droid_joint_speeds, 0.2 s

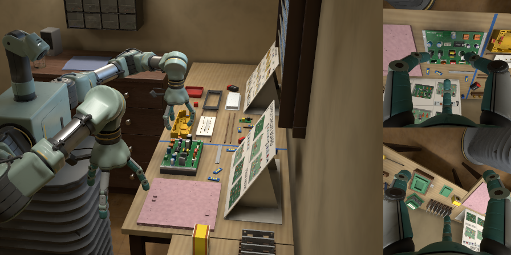R joints 119 60 -85 111 -123 147 88, 386 -319 318, 0 0 -100, 0 100 0, 142, tips 0 -82 147, 71 41 147, -71 41 147. L joints 92 68 -79 111 -130 128 120, 424 375 170, 0 0 -100, -52 85 0, 76, tips 0 46 146, 40 -23 146, -40 -23 147. Torso joints 291. Base. Camera 708 -1236 984, -12 88 -46, 99 14 0

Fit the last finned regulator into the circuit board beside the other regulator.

[0.00, 0.00, 0.00, 0.00, 0.00, 0.00, 0.00, 0.00, 0.000, 0.000, 0.000, 0.000, 0.000, 0.000, 0.000, 0.000, 0.000, -0.01, 0.17, 0.00, 0.03, 0.00, -0.03, -0.12, 0.46, 0.000, 0.000, 0.000, 0.000, 0.000, 0.000, 0.000, 0.000, 0.000, 0.000, 0.000, 0.000, 0.00]
